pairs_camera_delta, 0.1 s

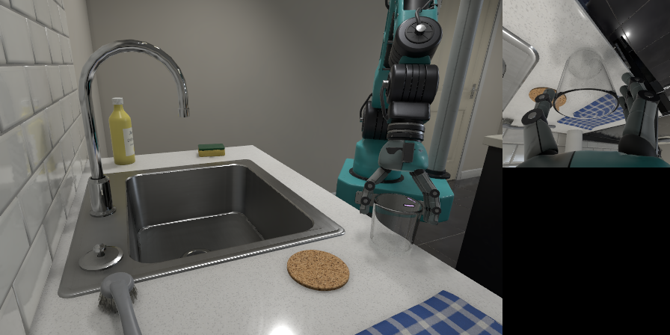R 259 77 542, -12 99 -1, 95 11 -29, 93, tips 0 -53 123, 19 54 124, 0 54 124, -19 54 124. Camera 1226, 2 -95 -32

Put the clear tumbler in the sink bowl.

grip=-4 thumb thumb_x=+0 thumb_y=+4 thumb_z=+0 index index_x=+0 index_y=-3 index_z=+0 middle middle_x=+0 middle_y=-3 middle_z=+0 ring ring_x=+0 ring_y=-3 ring_z=+0
